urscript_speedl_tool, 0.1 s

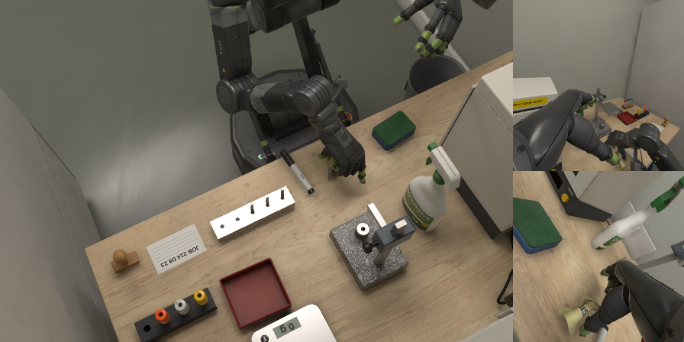R 161 1238 573, -8 98 -19, 80 -5 -60, 72, tips 15 -13 123, 15 104 124, 6 44 74, -10 40 66, -21 40 59. L 277 930 730, -66 62 -42, -22 38 90, 96, tips 15 12 123, 21 -106 124, 4 -106 125, -13 -107 122, -28 -104 102. Camera 1284, -4 91 42, 100 4 0

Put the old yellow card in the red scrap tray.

speedl(in_tool([0.002, -0.005, 0.000, 0.00, 0.01, -0.03]), a=5) # right
rq_move(65) # right
set_thumb([0.000, 0.010, 0.004]) # right
set_index([0.000, -0.020, 0.006]) # right
set_middle([0.000, 0.000, 0.000]) # right
set_ring([0.000, 0.000, 0.000]) # right
set_little([0.000, 0.000, 0.000]) # right
speedl(in_tool([0.000, 0.000, 0.000, 0.00, 0.00, 0.00]), a=5) # left
rq_move(0) # left
set_thumb([0.000, 0.000, 0.000]) # left
set_index([0.000, 0.000, 0.000]) # left
set_middle([0.000, 0.000, 0.000]) # left
set_ring([0.000, 0.000, 0.000]) # left
set_little([0.000, 0.000, 0.000]) # left
